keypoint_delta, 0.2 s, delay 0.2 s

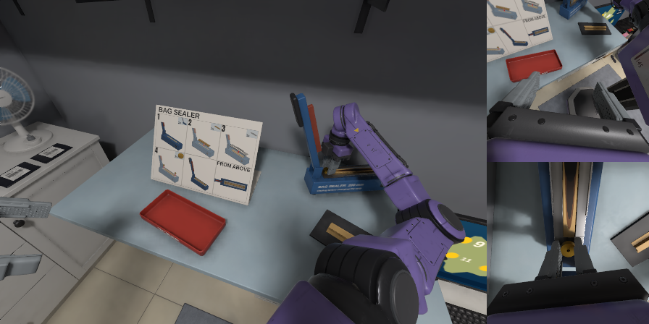R 315 513 562, 0 100 0, 28 0 -96, 24. L -315 285 165, 69 62 38, 50 -3 -87, 94. Base. Camera 1452, 0 65 76, 100 0 0

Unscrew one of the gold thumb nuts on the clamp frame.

R498500503471500492530500508 L500500501 B500500500
